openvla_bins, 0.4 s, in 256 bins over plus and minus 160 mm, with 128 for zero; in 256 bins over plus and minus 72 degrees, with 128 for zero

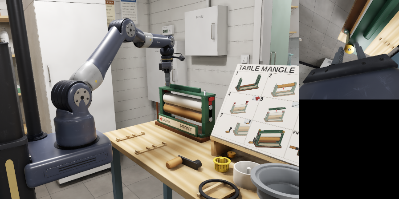R 102 -90 1362, 5 98 21, -18 22 -96, 38. Base. Camera 430, -5 -98 -21

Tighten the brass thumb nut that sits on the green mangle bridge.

128 128 128 124 53 112 48 128 128 128
